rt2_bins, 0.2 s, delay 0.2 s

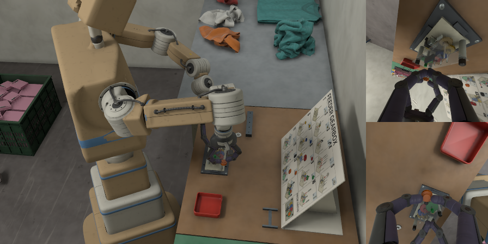R 343 -253 79, 0 0 -100, -99 16 0, 14, tips 0 -16 130, 0 15 130. L 344 -165 80, -12 -75 -65, 97 6 -25, 0, tips 0 7 146, 0 -5 147. Base. Camera -66 -1200 1196, 21 72 -66, 94 -33 -7

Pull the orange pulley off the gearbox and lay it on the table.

0 131 96 116 127 128 105 255 128 128 128 128 128 128 128 128 128 128 128 128 255 128 130 130 128 125 130 128 128 128
